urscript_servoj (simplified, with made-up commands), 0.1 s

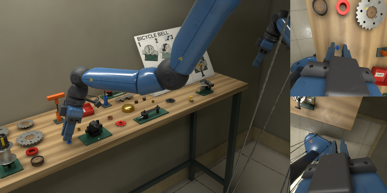R joints 18 -1 115 17 -101 -51, 460 -271 134, 27 21 -94, 62 -79 0, 14. L joints 45 20 69 -15 -74 45, 419 636 37, 1 36 -93, 100 -4 0, 26. Torso joints 801. Base. Camera -516 733 603, 83 -36 -43, -42 -91 -4
right: servoj([0.3106, -0.0233, 2.0027, 0.2919, -1.7657, -0.8916])
right: rq_move(218)
left: servoj([0.7914, 0.3562, 1.1985, -0.2582, -1.2862, 0.7825])
left: rq_move(184)
set_torso([0.801])
set_base([0.000, 0.000, 0.0000])

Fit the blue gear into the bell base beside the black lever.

right: servoj([0.3108, -0.0233, 2.0016, 0.2921, -1.7646, -0.8921])
left: servoj([0.7921, 0.3584, 1.1738, -0.2600, -1.2629, 0.7885])
set_base([0.000, 0.000, -0.0001])
